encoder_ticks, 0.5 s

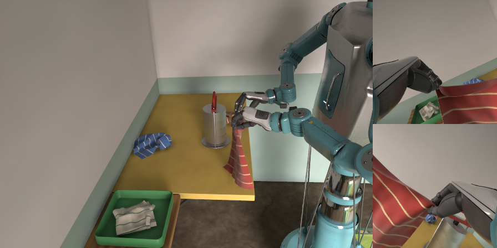R joints 40 42 -92 119 136 76 -67, 434 -113 249, 65 21 -73, 76 -11 64, 0, tips 14 38 125, 23 49 125, 4 47 125. L joints 23 53 -60 130 -33 -46 100, 438 123 323, 57 -44 -70, -78 -1 -63, 0, tips 11 -43 124, 21 -47 125, 4 -50 126. Torso joints 471. Base. Camera 449 1076 865, 15 -86 -48, -99 -13 -8
2501,2528,1000,3402,3600,2907,1283,0,14,38,125,23,49,125,4,47,125,2312,2651,1362,3524,1677,1522,3191,0,11,-43,124,21,-47,125,4,-50,126,471,0,0,2048

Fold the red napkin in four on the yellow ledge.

2530,2585,961,3556,3606,2968,1076,0,17,59,117,20,36,120,4,42,122,2172,2728,1425,3514,1438,1689,3400,0,17,-59,118,20,-38,120,5,-45,123,471,0,0,2048
